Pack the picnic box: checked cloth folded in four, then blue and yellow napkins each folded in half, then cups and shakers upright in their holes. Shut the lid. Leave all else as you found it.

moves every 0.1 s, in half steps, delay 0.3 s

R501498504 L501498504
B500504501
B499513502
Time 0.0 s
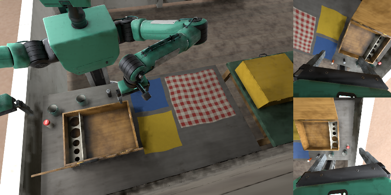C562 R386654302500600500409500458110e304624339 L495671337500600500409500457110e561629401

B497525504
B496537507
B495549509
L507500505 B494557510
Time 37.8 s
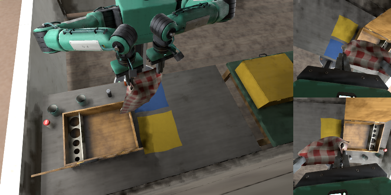C562 R489651344506599487412499453004e403632384 L522653360505599488412499453002e587616423

B499463451
B500475466
L524496502 B500489484
hold
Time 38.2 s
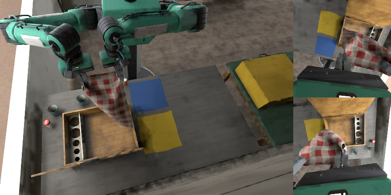C562 R439652343506599487405501469004e366633398 L474653354505599487405501469002e554615405

hold
hold
hold
R493500503
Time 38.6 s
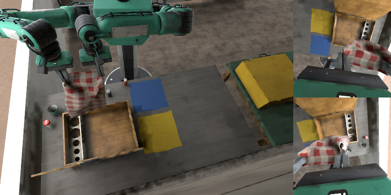C562 R425652345504599486403501475004e355632404 L460653354504599487403501475002e543615400

hold
hold
R508496503
hold
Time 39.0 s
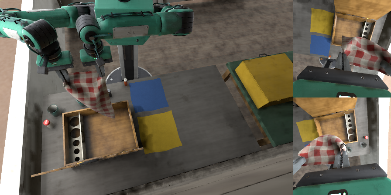C562 R426652345504599486403501475004e354633404 L461653354504599487403500475002e542616400

hold
hold
hold
hold
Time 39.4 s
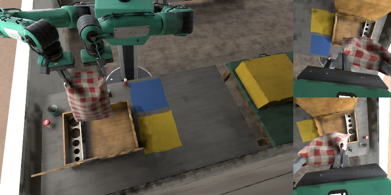C562 R427652345504599486403500475004e355632404 L462653354504599487403500475002e542616400

hold
hold
hold
hold
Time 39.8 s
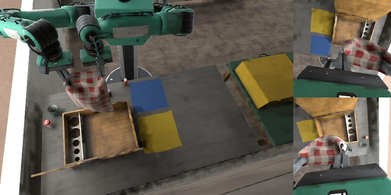C562 R426652345504599486403500475004e355632404 L461653354504599487403500475002e542616400

hold
hold
hold
hold
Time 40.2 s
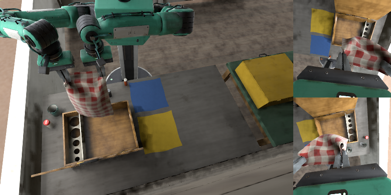C562 R426652345504599486403500475004e355632404 L461653354504599487403500475002e542616400

hold
hold
hold
hold
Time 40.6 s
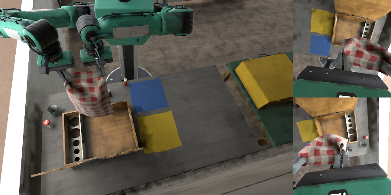C562 R426652345504599486403500475004e355632404 L461653354504599487403500475002e542616400

hold
hold
hold
hold
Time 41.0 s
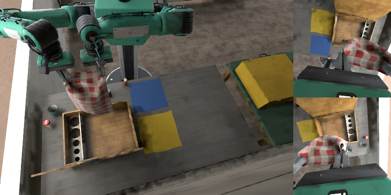C562 R426652345504599486403500475004e355632404 L461653354504599487403500475002e542616400

hold
hold
hold
hold
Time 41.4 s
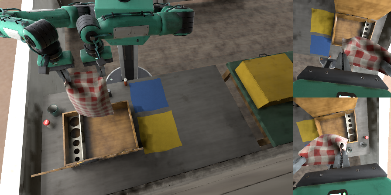C562 R426652345504599486403500475004e355632404 L461653354504599487403500475002e542616400

hold
hold
hold
R501526506 L503526507
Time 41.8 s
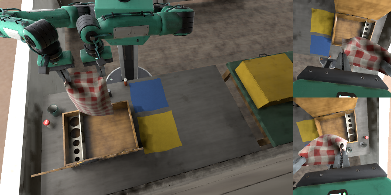C562 R426652345504599486403500475004e355632404 L461653354504599487403500475002e542616400

R500556510 L502556511
R500574510 L502574511
R500578512 L500576510e513528484
R499580514 L499578514e509526485
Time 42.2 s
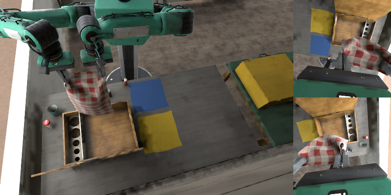C562 R426652345504599486403500475004e354634404 L461653354504599487403500475002e543616399

R500576512 L502576513
R503568494e495526495 L507566495498500500500
R511560475500498500500e507522485 L511560475
R513548462e518518477 L515548462
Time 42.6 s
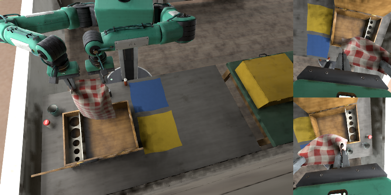C562 R426669347504599486403500475004e349641405 L461670355504599487403500475002e546622396

R515542454e523516474 L516544454
R515542450e528516470 L517544450
R516546448 L518548448500500500500
R517554442 L519554442
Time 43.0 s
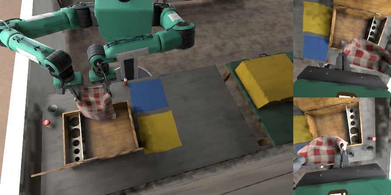C562 R427683344504599487403501474004e349646403 L462684353504599487403501475002e547629393

R519560438 L519558440
R519562438 L519562438
R519560438 L519562438e482548485
R519560438 L519562438e478548486
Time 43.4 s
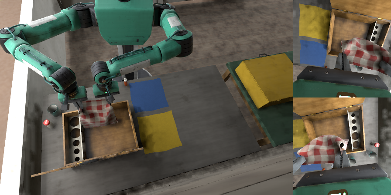C562 R430695331504599487403501474004e355651396 L465696339504599487403501474002e546637389

R519562438 L517560438e474550487
R519562438 L520560437e472552489
R519562438 L520562437e467556490
R519560438 L519562438e461558491
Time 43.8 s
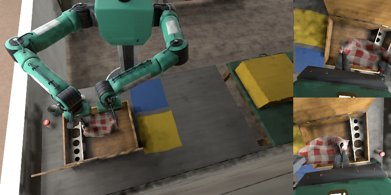C562 R434709317504599487403500474004e364657389 L469711326504599487403501474002e543647386

R517560440 L517562442
R515566454500502500500e559536476 L515566454500500502500
R509572475502502500500 L509570475502500502500
R500568512504500503500 L500570512504500501500
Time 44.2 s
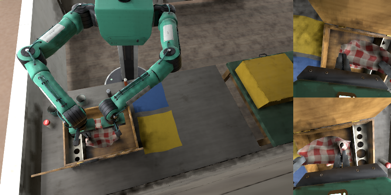C562 R437722305504599487403501474004e375664382 L473723313504599487403501474002e537658384

R489564547506500503500 L489566549506500501500e508530499
R484558568508500501500 L484558568508500503500
R482552574510500502500 L482550574508500503500
R482542576510500502500 L484542576510500502500
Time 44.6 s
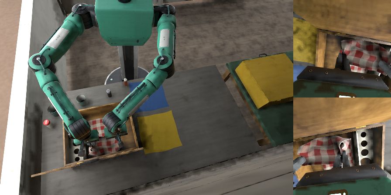C562 R439739298503599489403500474004e382672379 L474740306504599490403501474002e532669383

R482532576510500502500 L482532576510500502500e516512501
R483522570508500503500e466504518 L485522570509500504500e516506499
R486512556508500503500e477500512 L488512557508500503500
R494504531e493500503 L494506533
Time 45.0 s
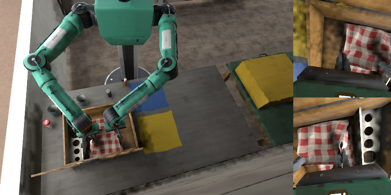C562 R435751313502600495403500474004e372676383 L470752321502600495403501474002e538672383

hold
hold
hold
hold
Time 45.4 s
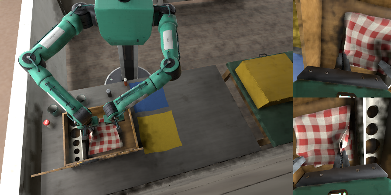C562 R432754324500600499403500474004e366676387 L467755332500600500403500474002e541673383

hold
hold
R504498503
hold
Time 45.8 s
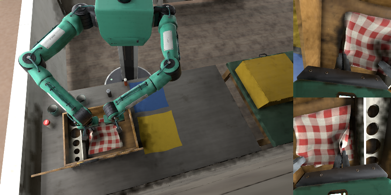C562 R432755324500600500403500474004e366676387 L467756332500600500403500474002e541673383

hold
hold
R493510517 L494512519
R486526534 L488526534
R480534543 L482534541
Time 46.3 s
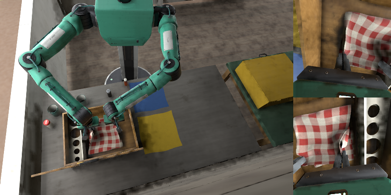C562 R432755324500600500403500474004e366676386 L467756332500600500403500474002e541673383

R480532541 L480534541
R483530540 L485532540
R486526534 L488526534
R492516521 L492514521
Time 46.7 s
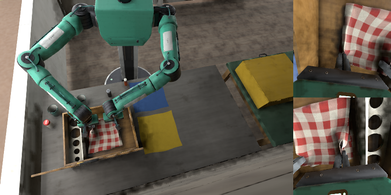C562 R430760329500600500403500474004e362678389 L465761338500600500403500474002e541676383

L499504508
hold
hold
hold
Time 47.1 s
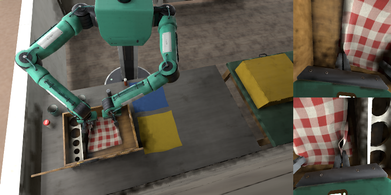C562 R426766336500600500403500474004e357681392 L462766344500600500403500474002e540679383

hold
L502496502
hold
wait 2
R502498502500500500524 L502498500500500500526
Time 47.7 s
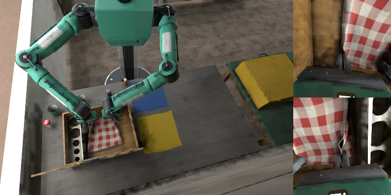C562 R426766336500600500403500474004e357681392 L462766344500600500403500474002e540679383

hold
L502498502
hold
R490490498 L513492506e506492499
R473480493e491488504 L531482510e526480501
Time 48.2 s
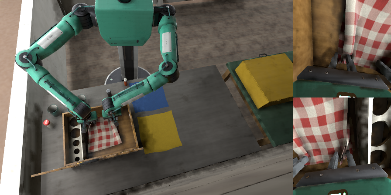C562 R426766336500600500403500474027e357681392 L462766344500600500403500474027e540679383

R469454492 L535454510
R485420495 L521422508
R498398500 L508398503
R502390502e495454505 L502392502e509442504
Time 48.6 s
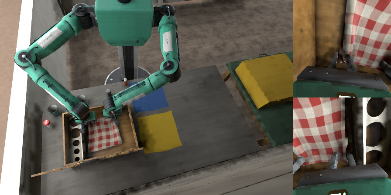C562 R425765335500600500403500474028e356679393 L463766345500600500403500474028e543676383

R512400510500494500500e500454500 L512400510500508500500e521440508
R530416524500482500500 L532414524500520500500
R552444540500470500512 L558444541500532500512
R570476553500458500500 L577476555500542500500
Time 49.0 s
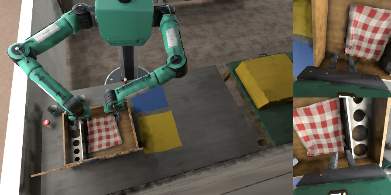C562 R421745334500600500403500474028e352671396 L467746346500600500403500474028e548665383

R578496561502452502500 L586498562502548500500e593492525
R578502563502450502500 L590504565502552500500
R578502563500448500500e542498473 L590504565500552500500
R578504563500450498500e539496475 L588504565500552500500
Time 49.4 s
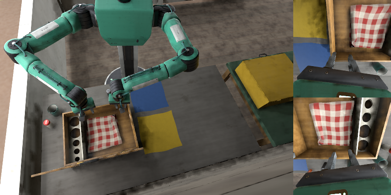C562 R431732342501600499411500455040e354665395 L478733353500600499400500496040e562657387

R580502563500450498500 L587504567502552498500
R578502561500450500500 L588504565500550498500
R578504563500450500500 L588506565500550500500e584504554
R578504563500450500500 L588504565502550500500e581504559
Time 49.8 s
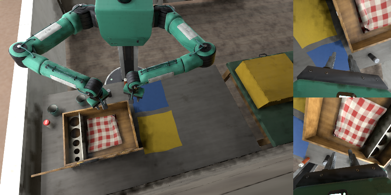C562 R448733355500600500434500425040e362665389 L496734367499600499406500534040e583656394

R578502563500450500500 L587504567502552500500e581504568
R576502563502450498500 L586504564500552500500
R576502563502452498500 L586504564500550498500
R576504563500452500500e582502476 L586504564500550498500
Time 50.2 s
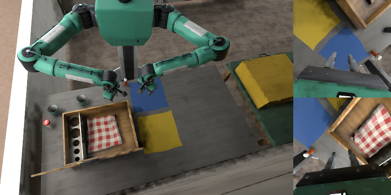C562 R465734368500600500467499406040e374665383 L515735381499600500425500567040e602656406

R569504557500454500500e575496481 L579502559500546500500
R558502549500460498500e563502487 L566502551500540500500
R539500533500474498500 L542502536502528498500
R516498515500488500500 L518500515
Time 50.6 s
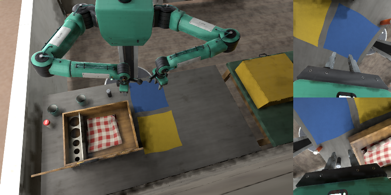C562 R480735380500600500499500400040e390666377 L532736393500600500452500588040e619658424

L502498502500502498500
hold
hold
hold
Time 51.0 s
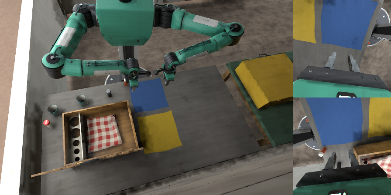C562 R492736389499600500524500403040e400666375 L545737402499600500476500597040e628661437

hold
R496500501 L496498501
hold
hold
